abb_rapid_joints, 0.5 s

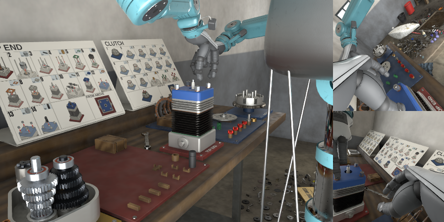R joints 50 4 -28 35 79 -71 -54, 515 -29 210, -32 39 -86, 52 84 19, 21, tips 15 29 125, 21 65 125, 4 65 125. L joints 41 38 -62 107 60 -57 -13, 389 74 225, 1 -1 -100, -35 94 -1, 48, tips 15 -5 123, 16 -91 126, 6 -44 74. Torso joints 513. Base. Camera -312 704 340, 80 -55 -23, -57 -82 -1
T_ROB_R: MoveAbsJ [49.8,3.7,-27.8,35.0,79.2,-71.2,-53.6], vmax, fine, tool0;
T_ROB_R: g_MoveTo 20.9;
T_ROB_R: Set_thumb [15.0,28.7,124.6];
T_ROB_R: Set_index [20.8,64.7,125.0];
T_ROB_R: Set_middle [4.2,64.6,125.0];
T_ROB_L: MoveAbsJ [41.0,37.7,-62.5,107.2,59.7,-57.0,-13.3], vmax, fine, tool0;
T_ROB_L: g_MoveTo 47.6;
T_ROB_L: Set_thumb [15.4,-4.7,123.4];
T_ROB_L: Set_index [15.6,-91.0,125.9];
T_ROB_L: Set_middle [6.1,-43.6,74.3];
Set_torso [513.1];
Set_base [0.0,0.0,0.0];

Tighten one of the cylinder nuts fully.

T_ROB_R: g_MoveTo 20.7;
T_ROB_R: Set_thumb [15.5,29.3,124.3];
T_ROB_R: Set_index [20.8,64.7,124.9];
T_ROB_R: Set_middle [4.2,64.8,125.1];
T_ROB_L: MoveAbsJ [41.0,40.6,-62.6,106.9,65.8,-56.0,-21.6], vmax, fine, tool0;
T_ROB_L: g_MoveTo 18.5;
T_ROB_L: Set_thumb [16.4,-25.7,106.2];
T_ROB_L: Set_index [16.7,-70.1,107.9];
T_ROB_L: Set_middle [6.1,-43.6,74.4];
Set_base [0.0,-0.1,0.0];
